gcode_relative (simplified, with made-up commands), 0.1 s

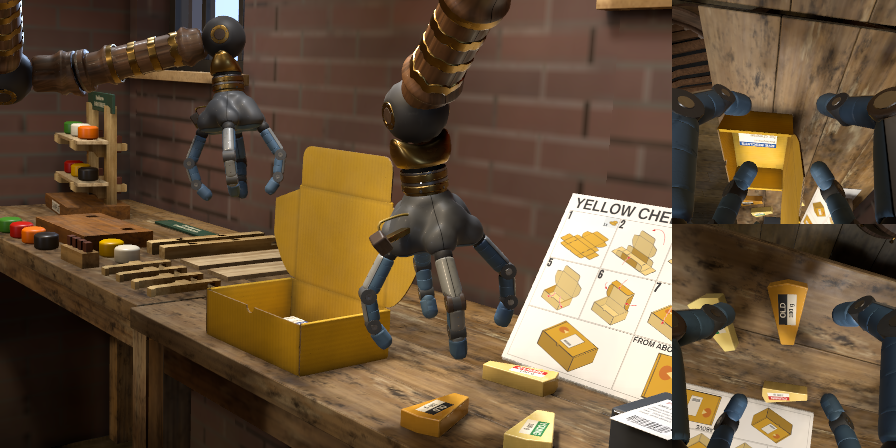R 541 -295 131, 20 -2 -98, 36 93 5, 137, tips 0 -79 179, 78 0 179, 0 78 179, -78 0 179. L 521 350 228, 4 -20 -98, 49 85 -16, 98, tips 0 59 179, 58 0 178, 0 -59 178, -59 0 178. Base. Camera -165 -1270 452, 48 86 -16, 88 -48 4

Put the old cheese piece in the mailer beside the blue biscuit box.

T1 G91 G1 X0.2 Y-0.5 Z-8.6 A0.0 B1.2 C0.0 S135.3
T1 M100 (thumb) 0.0 2.3 0.0
T1 M100 (index) -2.4 0.0 0.0
T1 M100 (middle) 0.0 -2.4 0.0
T1 M100 (ring) 2.4 0.0 0.0
T2 G91 G1 X0.6 Y-0.5 Z-0.7 A0.0 B0.0 C0.0 S98.4
